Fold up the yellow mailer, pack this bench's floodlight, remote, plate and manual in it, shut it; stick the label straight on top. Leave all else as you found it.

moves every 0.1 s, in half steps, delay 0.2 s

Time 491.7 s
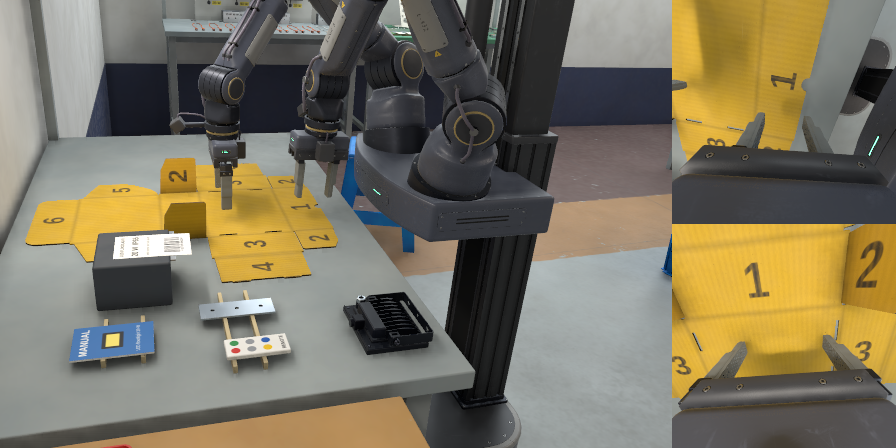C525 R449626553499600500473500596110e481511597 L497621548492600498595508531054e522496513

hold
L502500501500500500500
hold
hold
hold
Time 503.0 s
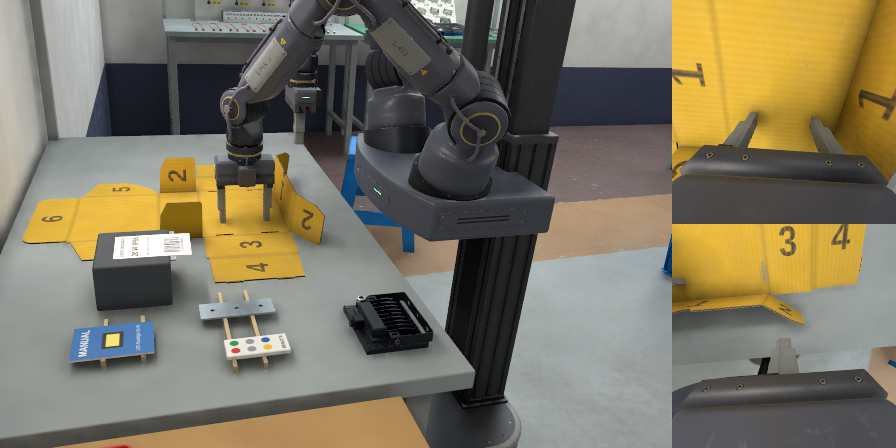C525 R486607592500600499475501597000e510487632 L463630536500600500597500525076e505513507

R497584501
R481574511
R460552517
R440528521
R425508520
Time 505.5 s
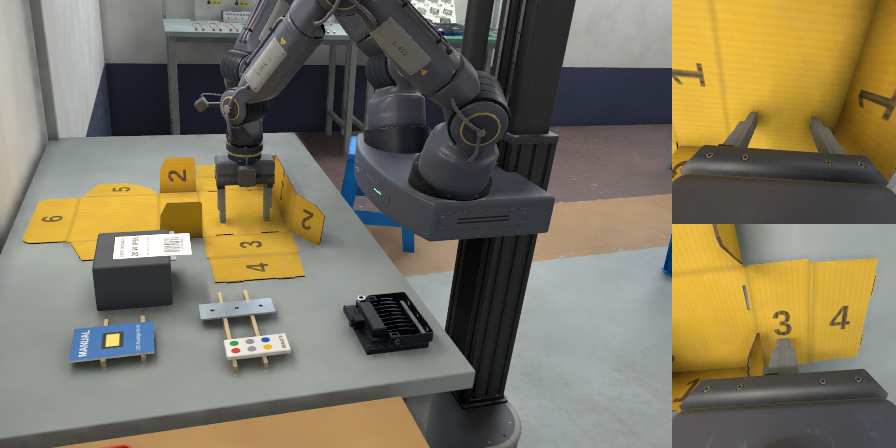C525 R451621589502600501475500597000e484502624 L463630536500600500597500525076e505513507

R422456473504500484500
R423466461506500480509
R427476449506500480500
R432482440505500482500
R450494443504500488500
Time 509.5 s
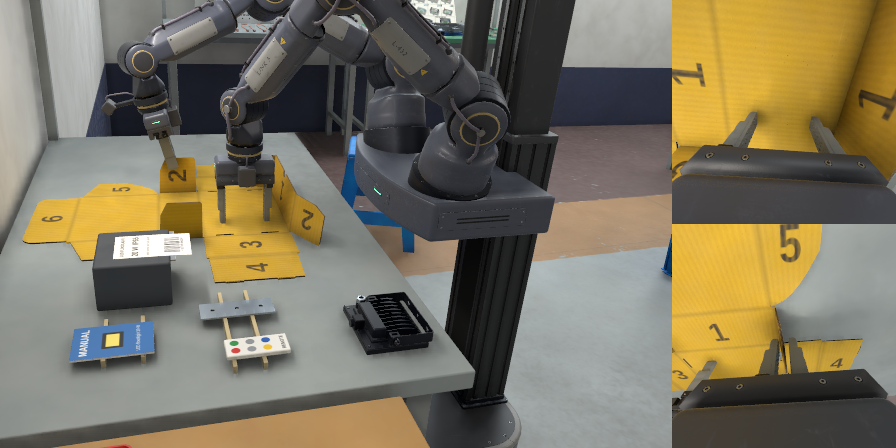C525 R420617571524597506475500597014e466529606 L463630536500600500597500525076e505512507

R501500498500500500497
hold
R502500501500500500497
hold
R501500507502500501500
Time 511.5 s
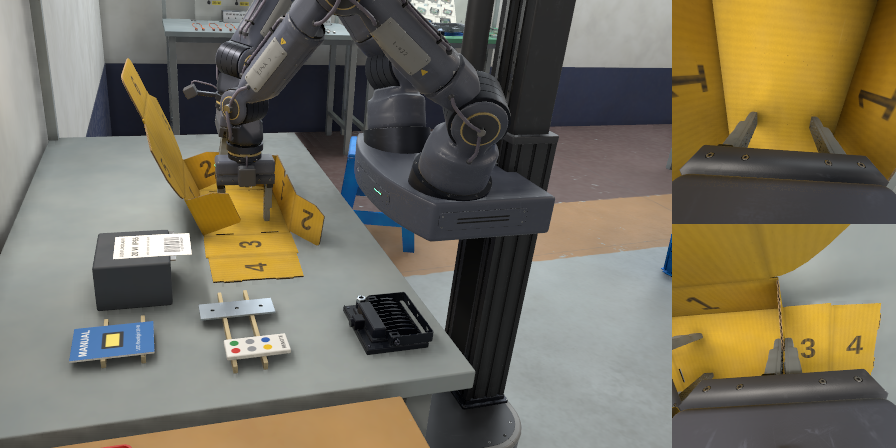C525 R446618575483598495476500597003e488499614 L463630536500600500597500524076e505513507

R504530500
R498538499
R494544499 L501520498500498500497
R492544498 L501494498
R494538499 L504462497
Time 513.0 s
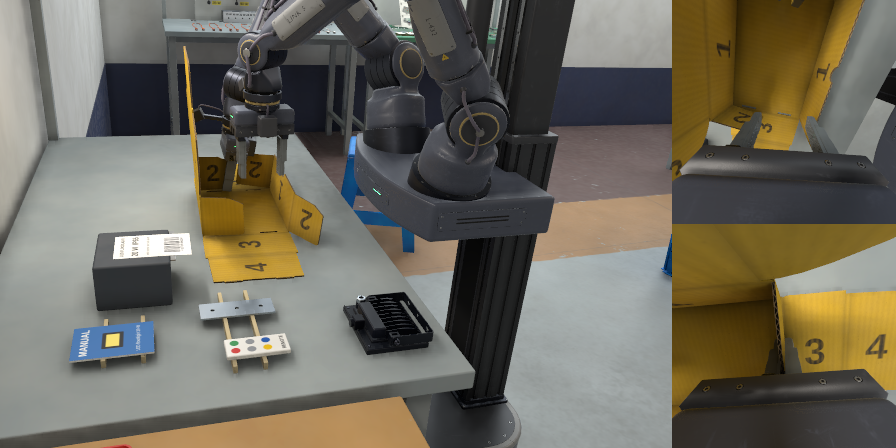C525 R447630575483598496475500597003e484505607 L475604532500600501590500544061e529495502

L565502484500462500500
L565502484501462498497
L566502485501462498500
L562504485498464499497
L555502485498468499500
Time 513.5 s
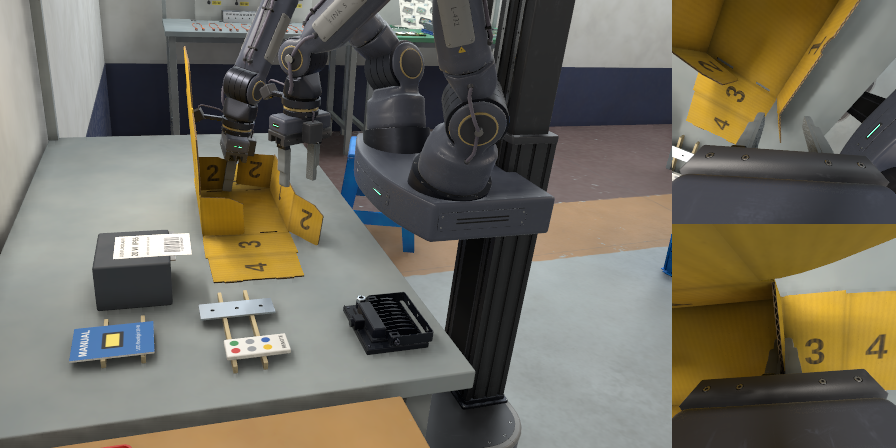C525 R447630575483598496475500597003e484505607 L492605527500600501569499573055e542490502

L541502490500476500497
L525500495500486500500
L510500498500496500497
hold
L502500501500500500497
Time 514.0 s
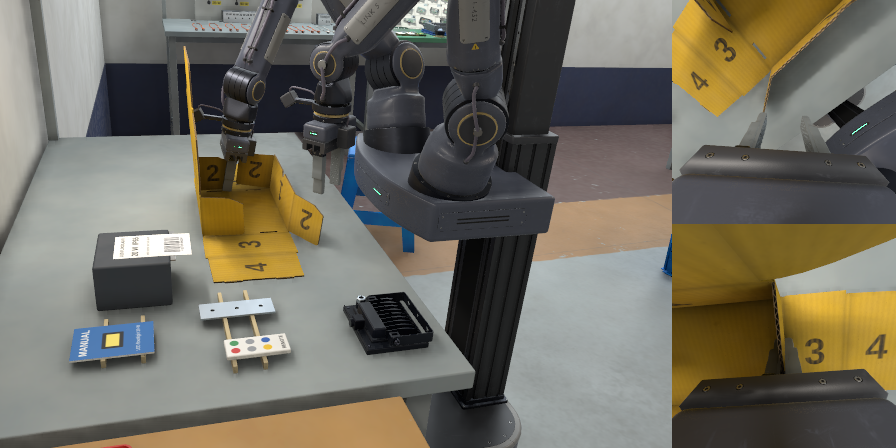C525 R447630575483599496475500597003e484505607 L503606524499600500551500586046e549488501

hold
L502498501500500500497
hold
L500500500500500500497
hold
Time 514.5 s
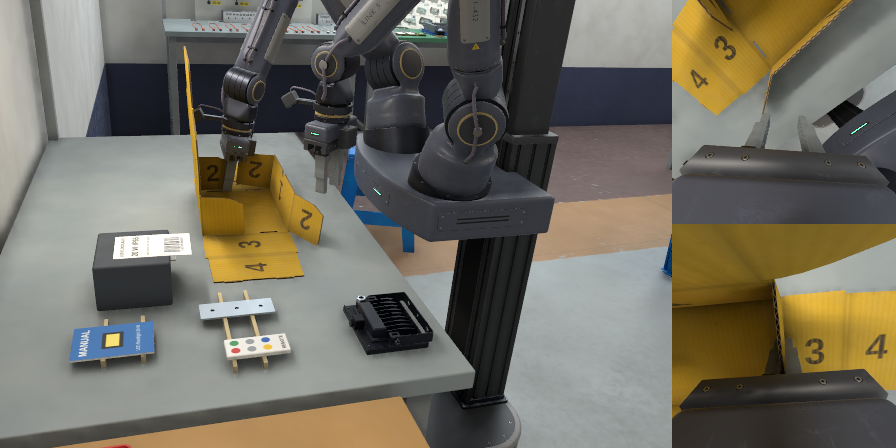C525 R447630575483598496475500597003e484505607 L503606524500600501551500586040e549488501

L501500503500500500497
hold
L502500501500500500497
hold
L502498501500500500497
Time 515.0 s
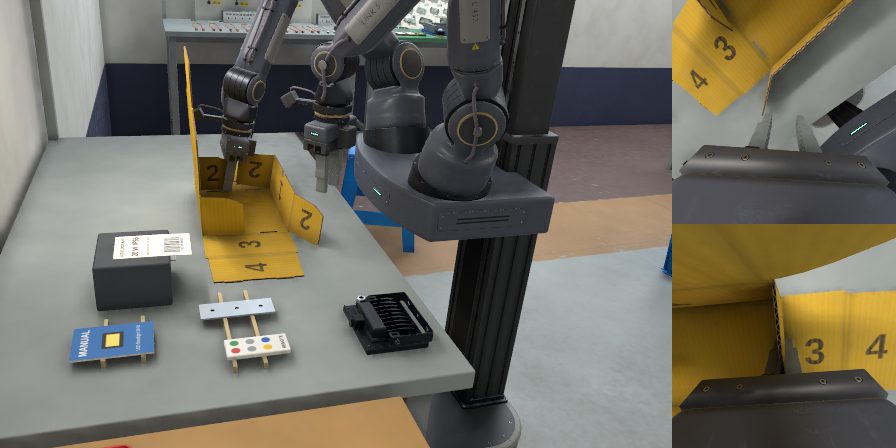C525 R447630575483598496475500597003e484505607 L503606524500600501551499586031e549488501

hold
L502498501500500500497
L500500500
L500500500500500500497
hold
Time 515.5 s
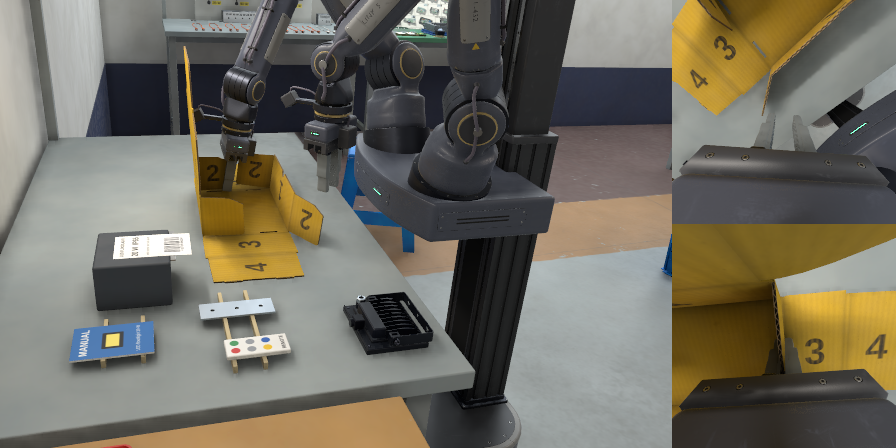C525 R447630575483598496475500597003e484505607 L503606524500600501551499586025e549488501

L502500501500500500497
hold
L502498501500500500497
hold
L501500503500500500497
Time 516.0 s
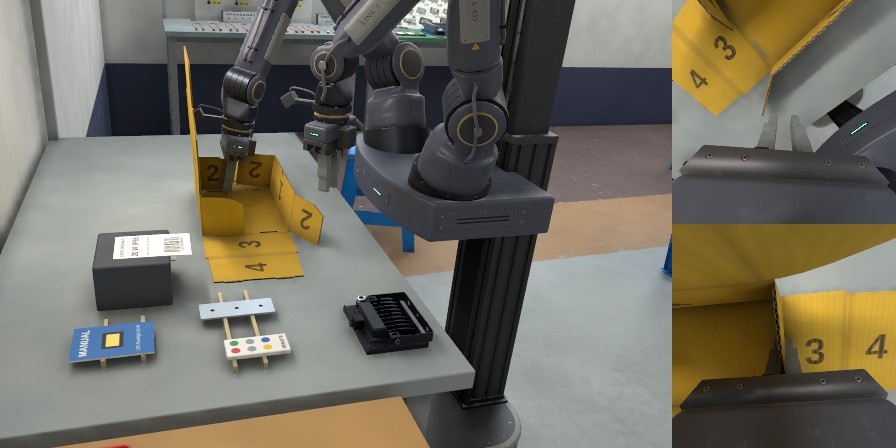C525 R447630575483598496475500597003e484505607 L503606524500600501551499586016e549488501

L501500503
L502498501499500502497
L502498501
L502500501498500499497
hold
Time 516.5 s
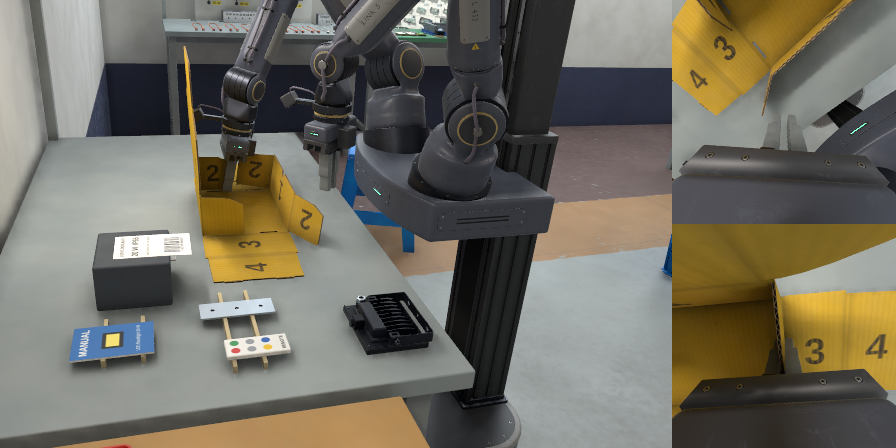C525 R447630575483598496475500597003e484505607 L503606524499600501551500586009e549488501

R501506503500500500490 L500504500500496500495
L500514500500486500500
L500534500500482500500
L499564502500486500500
L498584499500490500500
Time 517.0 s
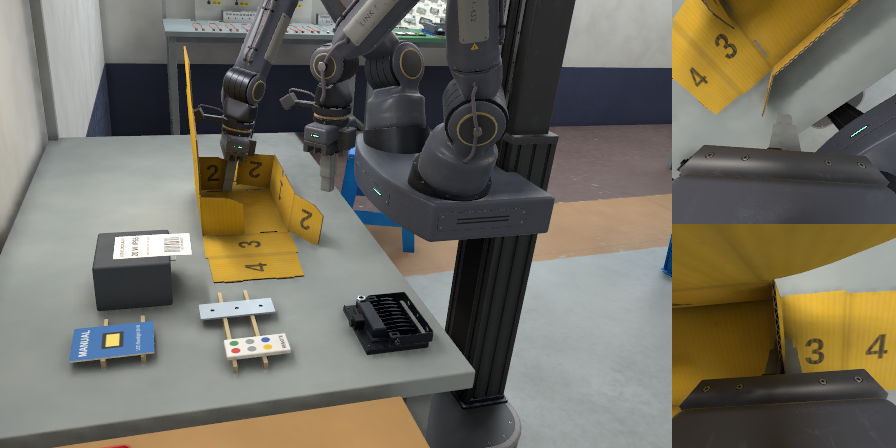C525 R447630575483598495475500597003e484505607 L503608524500600500545500589000e545488502

L496586494500490500500
L491574486499488502500
L481536472499480502500
L472508463500472500500
R502506501 L466498460502468501500
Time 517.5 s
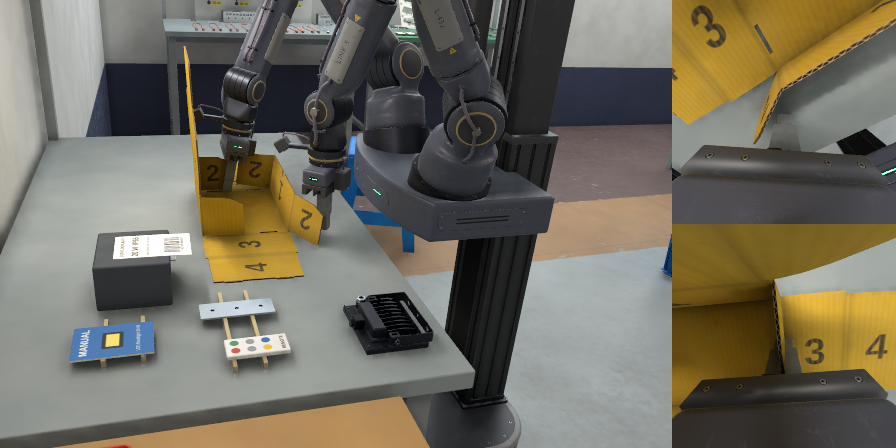C525 R447630575483598495475500597002e484505607 L501629521500600500534500594000e524497507

L462498465499468502500
L455500470499468502500
L449500481500468500500
L446498492500468500500
L444498505500468500500
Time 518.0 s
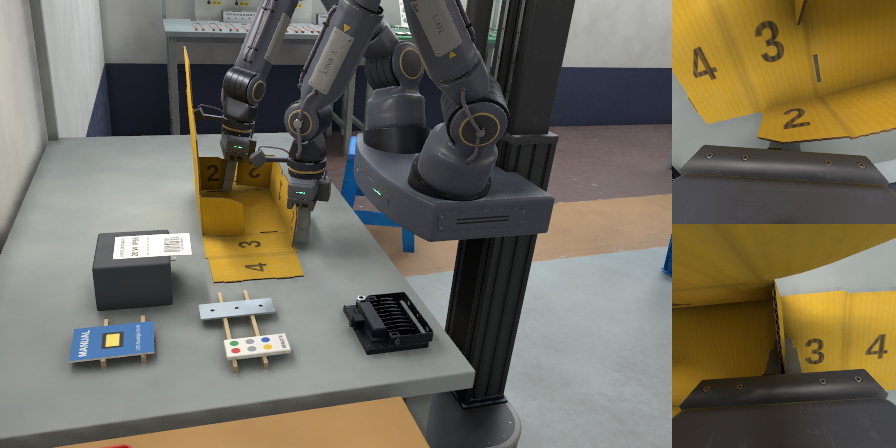C525 R447630575483598496475500597002e484505607 L490629512500600500505500600000e521500502

L446498517500468500500
L449498534500474500500
L453498557500482500500
L465500572499490502500
L487500583
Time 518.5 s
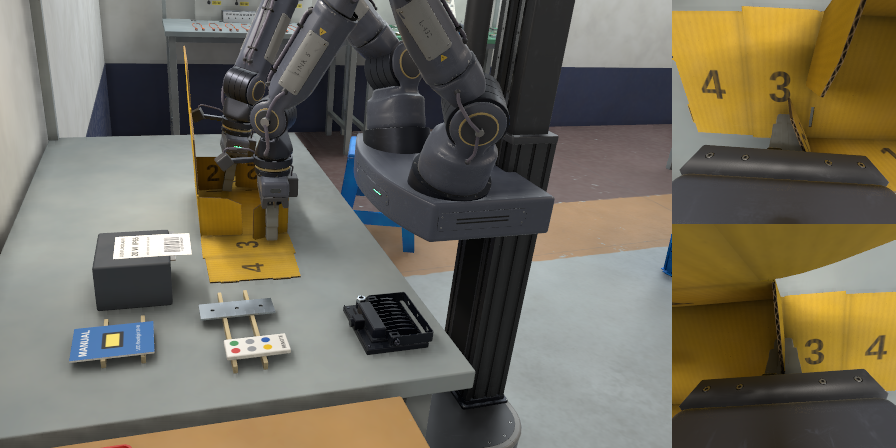C525 R447630575483598496475500597002e484505607 L475629517500600501478500598000e514503509

L510498581
L529498571
L526500536
L496500482
L473500434
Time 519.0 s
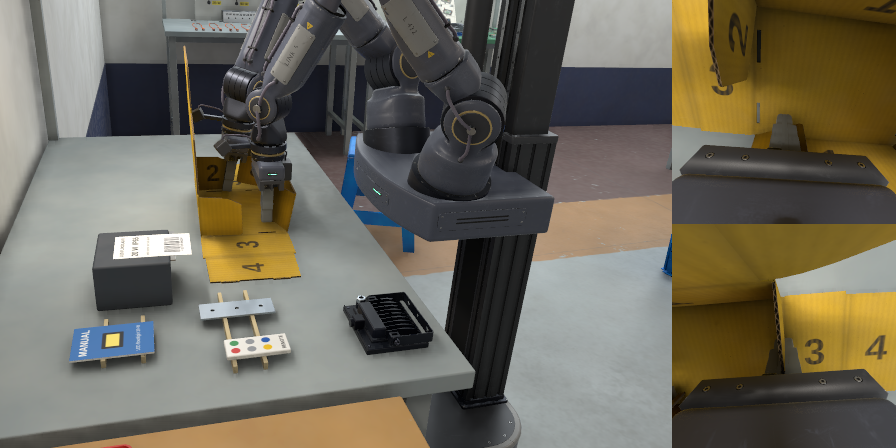C525 R447630575483598496475500597002e484505607 L476629536499600500475500597000e512502522

L485500407
L511492404503502499500
L526478410506510501500
L530470423513512505500
L522468435524504506500
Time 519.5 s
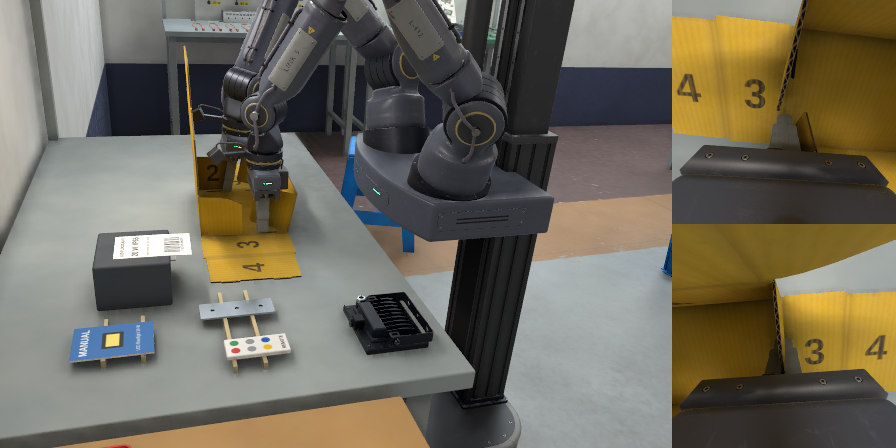C525 R447630575483598496475500597002e484505607 L474628517500600502476498597000e517502505

L510470445530496507500
L507472447532492507500
L506476445534492508500
L506484440536496509500
L504492435536498509500
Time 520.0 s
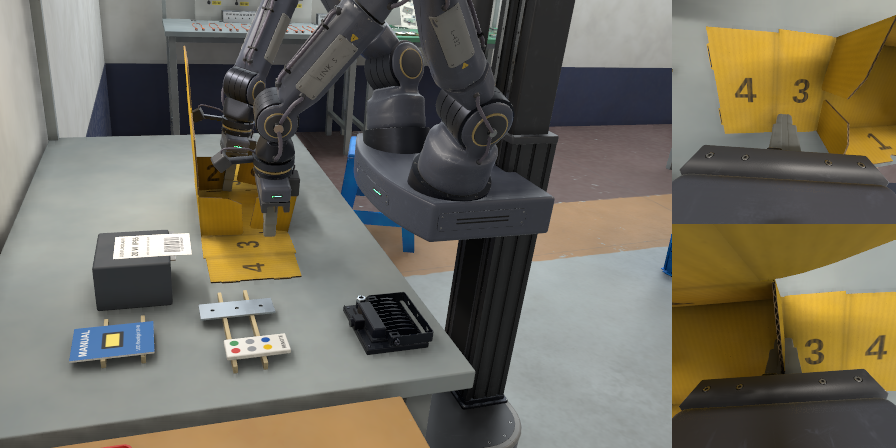C525 R447630575483598496475500597002e484505607 L478620500493596526477473594000e534504481

L503500432536500509500
L503504428536500509500
L504506426536500509500
L503504432532500507500
L502502447526500507500
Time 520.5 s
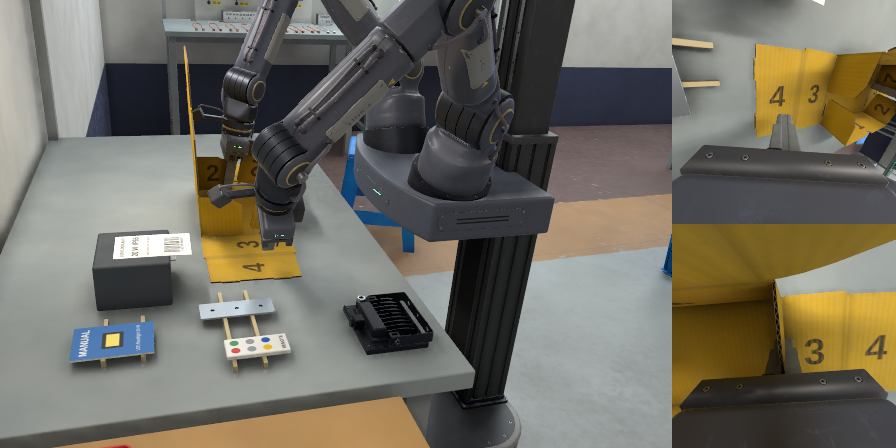C525 R447630575483598496475500597002e484505607 L479619481485581556480442579000e542518462

L501502462520500506500
L502502483
L502500496
L501498503500500500500
hold
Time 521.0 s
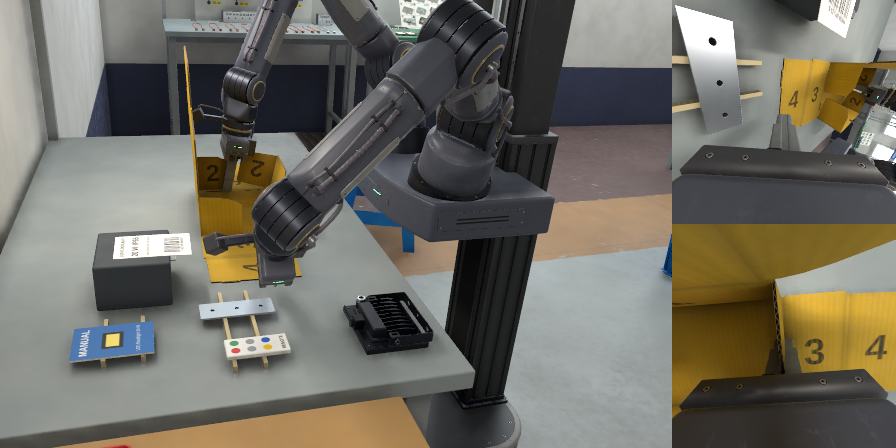C525 R447630575483598496475500597002e484505607 L479620470482569570483428567000e543527456

hold
hold
hold
L500498504
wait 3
R504506502485500494500 L497498501514500503500
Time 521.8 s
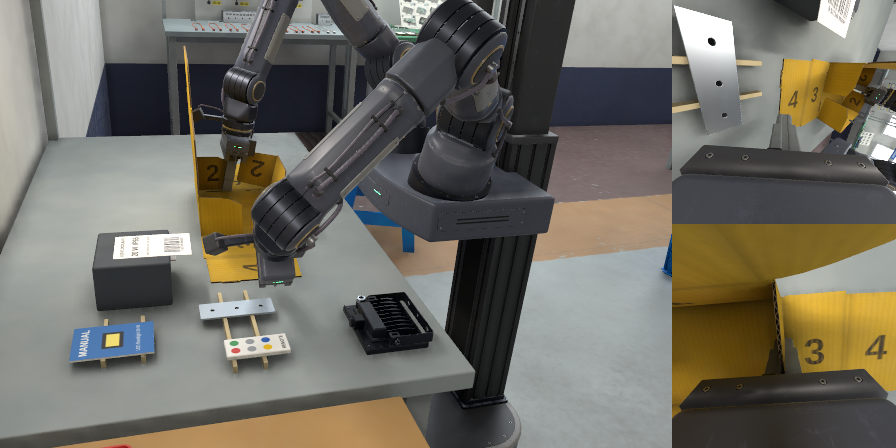C525 R447630575483598496475500597002e484505607 L479620470482569570483428567000e543527456

R504506502469500491500 L492496503530502507500
R503506504463500490500 L490492515536502509500
R503506504464500491500 L489488535534500508500
R503506504478500495500 L485490564528500507500
L479494593521500506500
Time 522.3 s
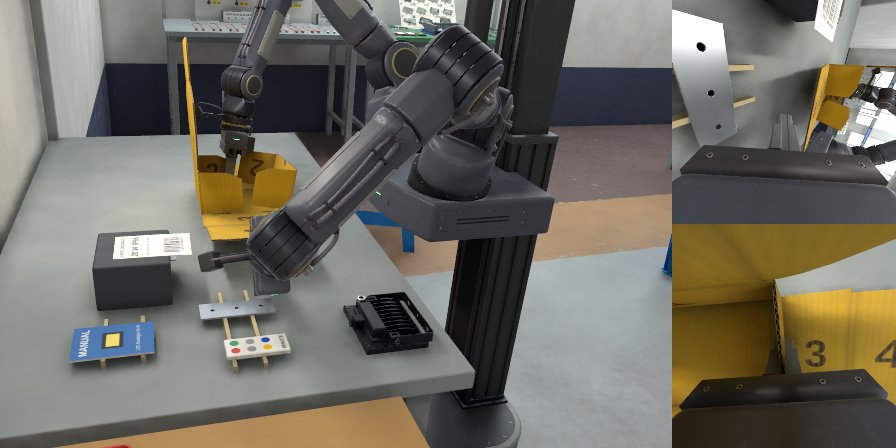C525 R447630575490595472476525594002e477509628 L477618473479550584488413548000e542538451

L477492603
L477492598
R504508502504500500500 L483492568496500500500
R504508502514500503500 L493492535492500498500
R504508502524500506500 L499494515482498495500
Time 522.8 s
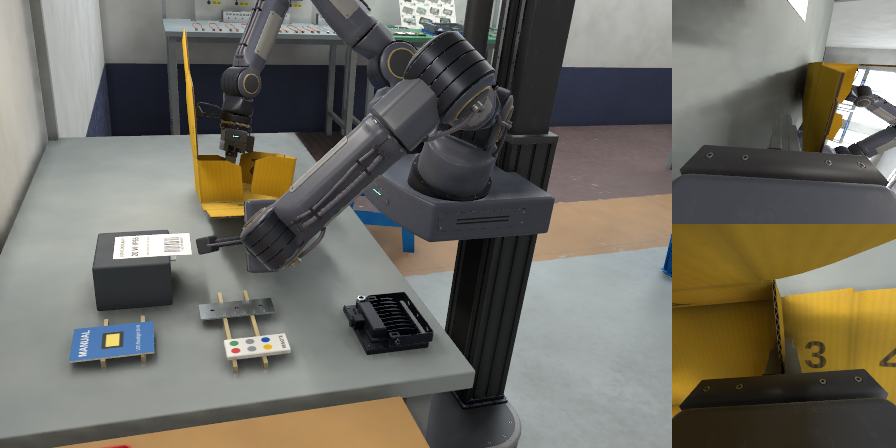C525 R447630575490595471476526593002e477509629 L471617497478541588490409540000e539537453

R503508504530500507500 L498496513474500493512
R503508504529500506500 L496488521470500493500
R503508504524500506500 L494478529471500494538
R503508504517500502500 L494474533478500495500
L493476532484500496540
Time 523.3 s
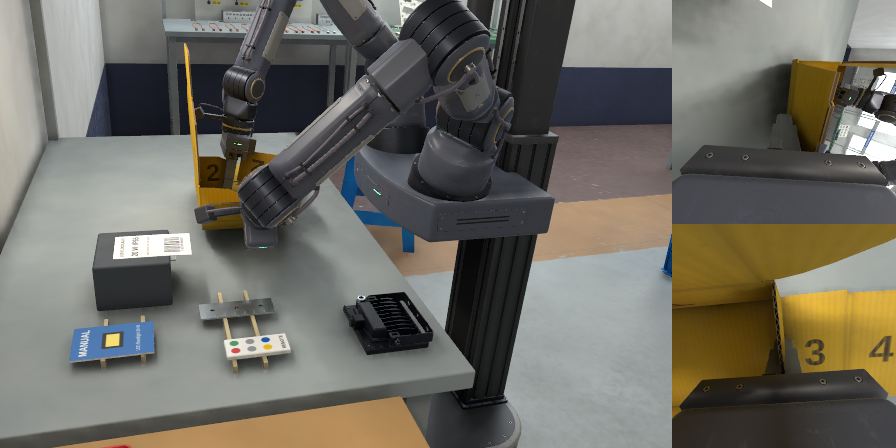C525 R447630575483598492475504597002e483504609 L470614502480561577486421559000e537523461

L490472542492500498538
L487472552502500501525
L487484556506500501500
L488500559
L490510555498500499500
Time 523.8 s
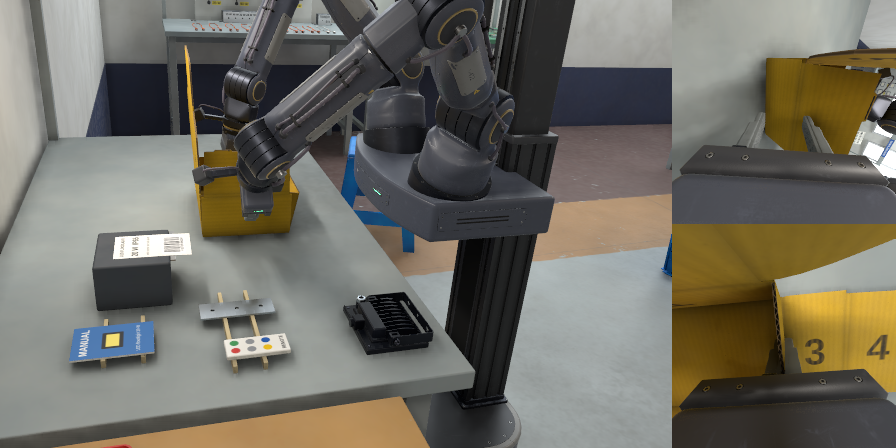C525 R447630575483598495475501597002e484504607 L467609513481565574484424563054e535517466

L489516553490502497507
R503506504503498499500 L491518540478502495500
L495520531468500493500
L499520520463500490500
L500522513463500490500
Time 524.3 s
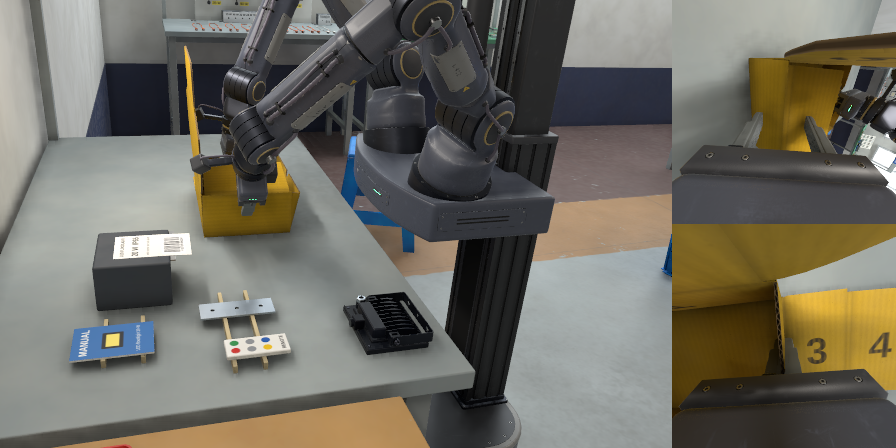C525 R447630575483598496476500597002e484504606 L464612524483575564482434573060e528513474

L501524507463500490500
L503526504460500491494
L501530503458500494500
L500536496456500498489
L499548493457498500500
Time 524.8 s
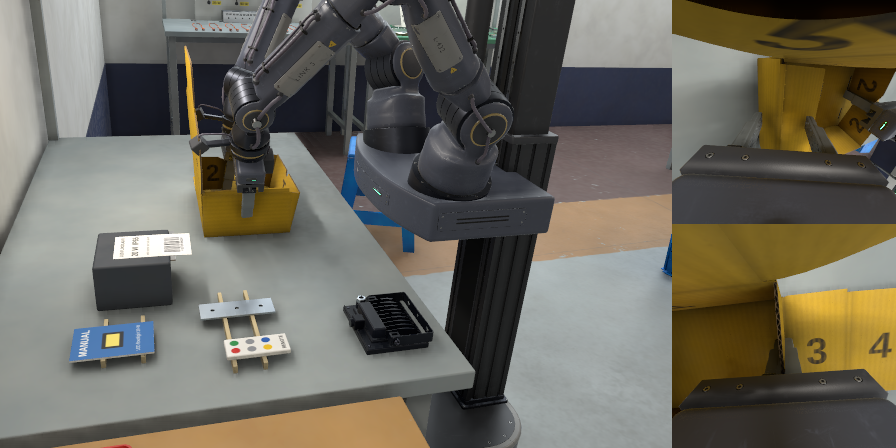C525 R447630575483598496476500597002e484504606 L464616526489593536478462590062e521504492

L497564492455496504488
R498500499500500500500 L498502499500500500500
L498500499511500497500
hold
hold
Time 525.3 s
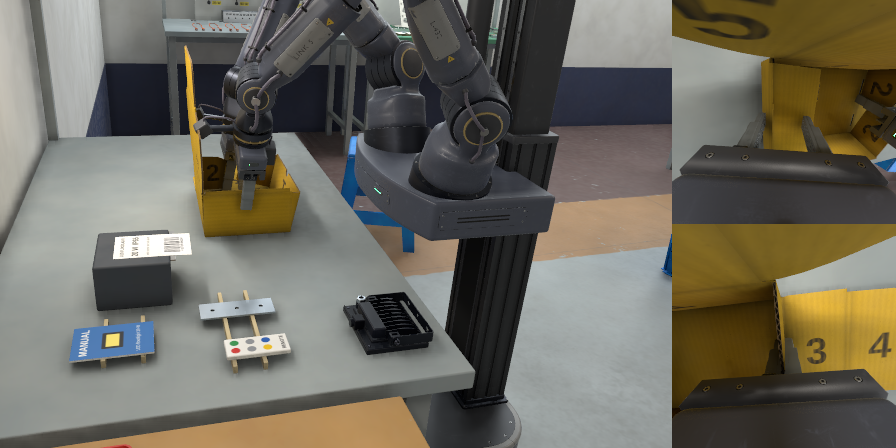C525 R447630575483598496476500597002e484505607 L463615526488595528478470593050e522501498

hold
hold
hold
hold
hold
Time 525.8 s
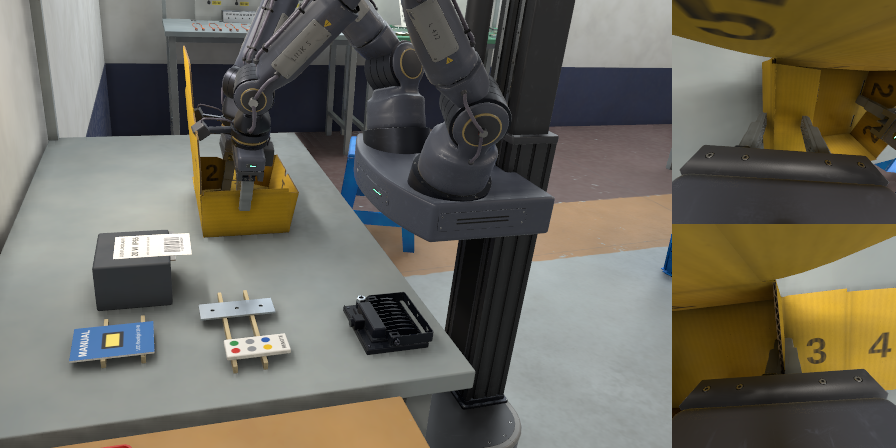C525 R446630575483598496476500597002e484505607 L463615526488596525478472594049e522501499

hold
hold
hold
hold
hold
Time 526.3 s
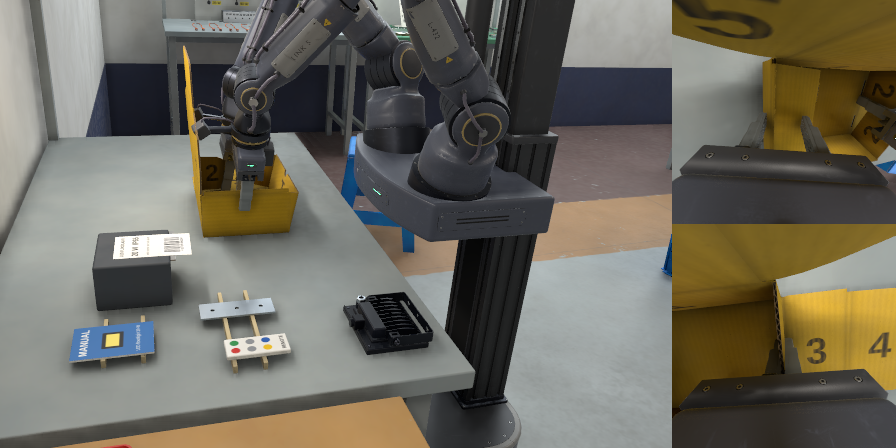C525 R446630575483598496476500597002e484504607 L463615526488596525478473594049e522500500

hold
L501506503500502500497
L501506503500502500496
R502502501500500500518 L503506504500500500509
hold
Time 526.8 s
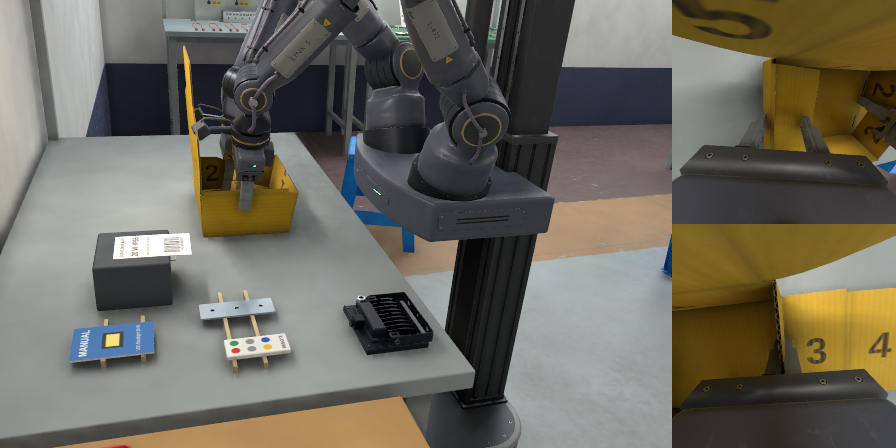C525 R446630575483598496476500597002e484504607 L463615526488596525478473594049e521501500

hold
R502502501500498500500
hold
hold
R502498501
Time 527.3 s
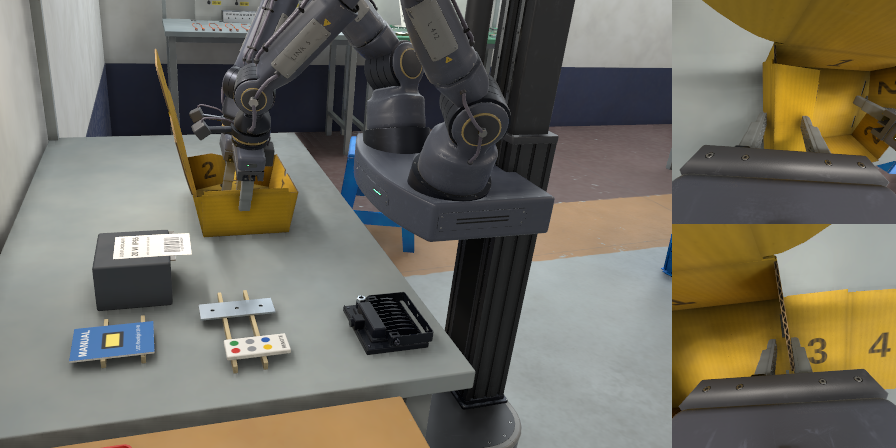C525 R447630575483598496475500597020e484504607 L463615526487596525478473594049e521500500

R500476504502500496500
R500446509501498494503
R500420513501492489500
R504408513505484487507
R505416512505476487500
